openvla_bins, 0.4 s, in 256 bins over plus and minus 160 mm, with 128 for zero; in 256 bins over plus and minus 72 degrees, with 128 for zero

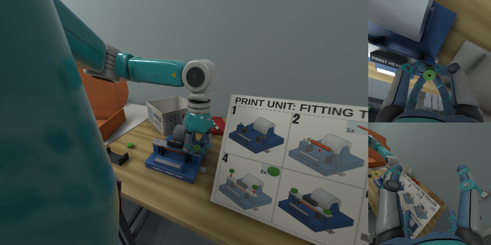R 385 -70 -57, -21 -38 90, 92 24 32, 126, tips 0 -73 123, 72 0 123, 0 72 123, -72 0 123. L 40 80 385, 1 89 46, 71 -33 63, 19, tips 0 16 121, 17 0 122, 0 -17 122, -16 0 122. Base. Head 54 27. Camera 333, 0 -89 -46

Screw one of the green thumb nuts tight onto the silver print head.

128 128 128 128 128 128 255 128 128 128 128 128 128 128 128 128 128 128 128 128 128 128 129 191 161 13 128 145 138 153 128 145 128 104 144 103 128 145 128 128 128 128 128
